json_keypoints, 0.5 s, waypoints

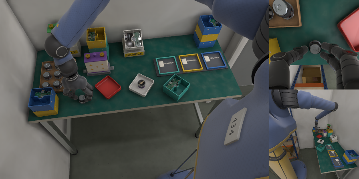R 708 -312 41, 1 0 -100, -95 -31 -1, 36, tips 0 -29 177, 15 29 178, -15 29 178. Base. Camera 286 126 980, 15 -50 -85, -96 -27 -1
{"arm": {"points": [706.5, -311.5, 161.2, 734.4, -303.0, 41.5, 681.4, -320.1, 40.9], "thumb": [0.0, -29.2, 176.7], "index": [15.2, 29.0, 178.0], "middle": [-15.2, 29.0, 178.0]}, "base": [0.0, 0.0, 0.000]}

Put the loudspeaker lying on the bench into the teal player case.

{"arm": {"points": [671.2, -303.2, 186.0, 738.3, -306.2, 81.1, 674.6, -312.0, 61.8], "thumb": [0.0, -36.0, 176.8], "index": [15.2, 34.7, 177.9], "middle": [-15.2, 33.8, 178.0]}, "base": [0.3, -0.3, 0.000]}
